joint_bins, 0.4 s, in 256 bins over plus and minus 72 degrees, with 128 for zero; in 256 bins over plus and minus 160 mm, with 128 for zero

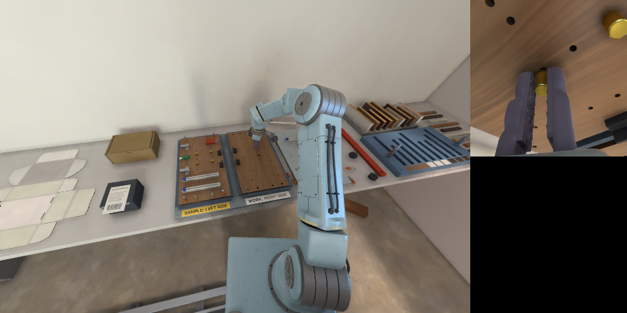R joints 6 50 24 87 -40 56 -60, 637 91 36, 0 0 -100, -95 31 0, 11. Torso joints 488. Base. Head 2 49. Camera 17 187 656, 65 2 -76, 3 -100 0

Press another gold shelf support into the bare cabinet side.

128 130 127 128 128 127 129 0 128 128 128 128 128 128
